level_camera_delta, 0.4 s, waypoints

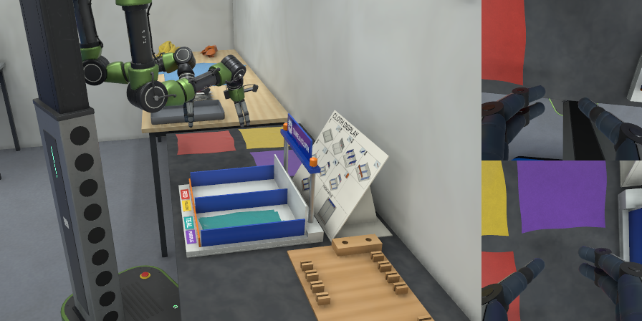R -3 607 1740, 21 98 2, 17 -2 -98, 41, tips 0 -30 146, 12 28 147, -12 28 147. L -209 605 1744, 0 100 1, 17 1 -98, 40, tips 0 29 146, 12 -28 146, -12 -28 147. Base. Camera 795, -1 41 91, 100 2 0

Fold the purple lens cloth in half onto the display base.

R662462519498503511500t500500500i500500500m500500500 L670464498500502500501t500500500i500499500m500500500 B500500500
